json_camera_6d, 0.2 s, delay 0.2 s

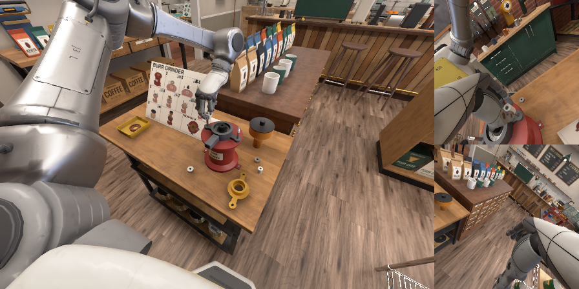R 500 17 125, 0 70 71, 42 -65 64, 104, tips 9 -10 133, 25 112 135, 7 113 135, -11 113 131. L -36 -114 575, -1 72 70, 54 -58 61, 10, tips 16 -37 134, 26 -63 135, 7 -63 135, -11 -47 60. Base. Head 25 45. Camera 546, 0 -70 -71
{"right": {"position": [0.500, 0.017, 0.125], "rotation": [-0.908, -0.299, 0.293, 0.419, -0.647, 0.638], "gripper": 0.104, "thumb": [0.009, -0.010, 0.133], "index": [0.025, 0.112, 0.135], "middle": [0.007, 0.113, 0.135], "ring": [-0.011, 0.113, 0.131]}, "left": {"position": [-0.036, -0.114, 0.575], "rotation": [-0.841, -0.383, 0.381, 0.540, -0.583, 0.607], "gripper": 0.010, "thumb": [0.016, -0.037, 0.134], "index": [0.026, -0.063, 0.135], "middle": [0.007, -0.063, 0.135], "ring": [-0.011, -0.047, 0.060]}, "base": [0.000, 0.000, 0.000], "head": [0.433, 0.791]}

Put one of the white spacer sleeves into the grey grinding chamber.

{"right": {"position": [0.499, 0.017, 0.125], "rotation": [-0.908, -0.299, 0.293, 0.418, -0.647, 0.638], "gripper": 0.104, "thumb": [0.009, -0.010, 0.133], "index": [0.025, 0.112, 0.135], "middle": [0.007, 0.113, 0.135], "ring": [-0.011, 0.113, 0.131]}, "left": {"position": [-0.037, -0.110, 0.578], "rotation": [-0.842, -0.383, 0.381, 0.540, -0.584, 0.606], "gripper": 0.000, "thumb": [0.014, -0.053, 0.129], "index": [0.024, -0.054, 0.132], "middle": [0.006, -0.054, 0.131], "ring": [-0.011, -0.047, 0.060]}, "base": [0.000, 0.000, 0.000], "head": [0.433, 0.791]}
